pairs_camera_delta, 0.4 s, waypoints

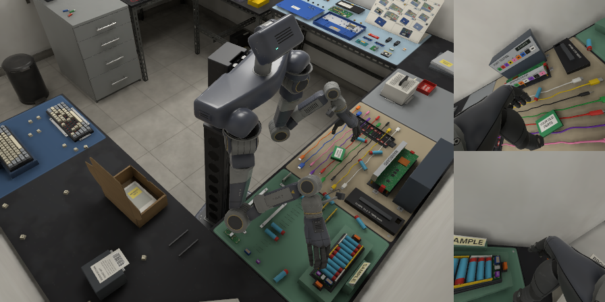R 308 344 1179, 1 80 61, 16 60 -79, 87, tips 15 -5 124, 21 95 127, 4 99 125, -13 100 122, -28 97 106. L 542 -73 1618, -3 66 75, -90 -35 27, 74, tips 15 -2 125, 21 -91 126, 4 -91 125, -13 -92 122, -27 -92 108. Base. Camera 2075, 3 -66 -75

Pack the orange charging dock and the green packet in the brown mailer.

R: position x=-43 y=+57 z=-33 rotation rx=+1.7 ry=+11.5 rz=+11.9 grip=+1 thumb thumb_x=+0 thumb_y=+0 thumb_z=+1 index index_x=+0 index_y=+6 index_z=-2 middle middle_x=+0 middle_y=+0 middle_z=+0 ring ring_x=+0 ring_y=-1 ring_z=+0 little little_x=-1 little_y=+2 little_z=-1 | L: position x=+0 y=+0 z=+0 thumb thumb_x=+0 thumb_y=+0 thumb_z=+0 index index_x=+0 index_y=+0 index_z=+0 middle middle_x=+0 middle_y=+0 middle_z=+0 ring ring_x=+0 ring_y=+0 ring_z=+0 little little_x=+0 little_y=-2 little_z=+0
